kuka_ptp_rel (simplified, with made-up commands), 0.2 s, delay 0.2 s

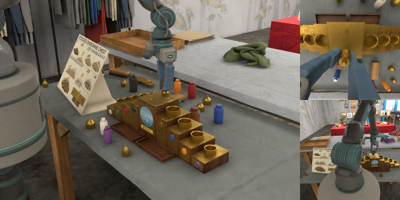R joints 14 46 97 0 36 -10, 593 -141 905, 0 0 -100, 8 100 0, 25. Torso joints 252. Base. Camera 45 -1201 1340, 39 84 -38, 90 -43 -3

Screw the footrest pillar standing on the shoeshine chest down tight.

PTP_REL {A1 0.05, A2 0.70, A3 -1.12, A4 -0.06, A5 0.40, A6 23.68}
GRIP(0.0)
